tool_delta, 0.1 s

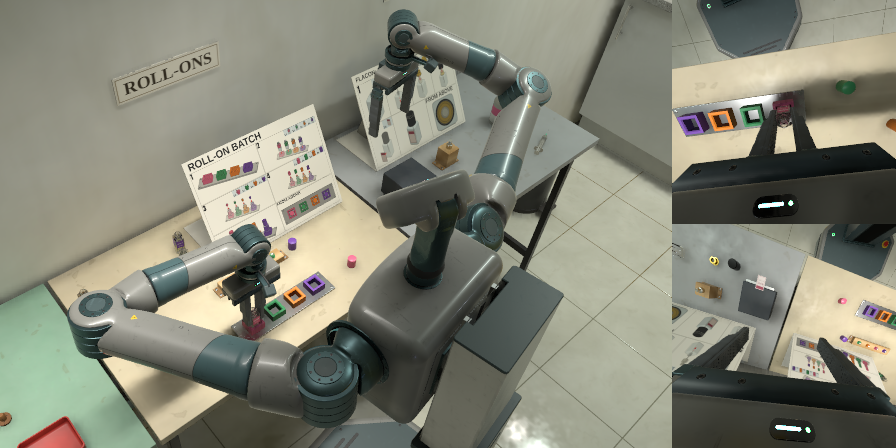R 204 1019 1352, 0 100 1, -63 1 -78, 128. L -117 1289 909, 0 100 0, -75 0 -66, 25. Base. Camera 2137, 5 72 69, 100 -6 0

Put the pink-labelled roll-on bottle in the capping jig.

R500500500 L500501501500500500513 B500500500
